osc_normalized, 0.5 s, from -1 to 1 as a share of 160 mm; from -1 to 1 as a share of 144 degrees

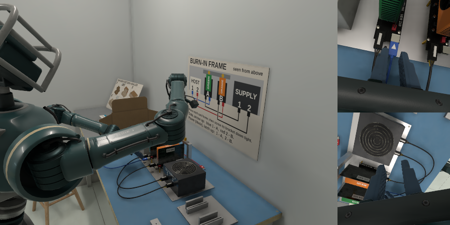R 566 -163 289, -1 -1 -100, -97 -26 1, 26. L 591 114 64, 62 -23 -75, -33 -94 1, 19. Base. Camera -122 -772 669, 69 66 -31, 69 -72 0

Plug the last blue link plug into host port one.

[0.000, 0.000, 0.000, 0.000, 0.000, 0.000, 0.53, -0.421, 0.160, 0.109, 0.002, -0.003, 0.000, 0.66, 0.000, 0.000, 0.000]
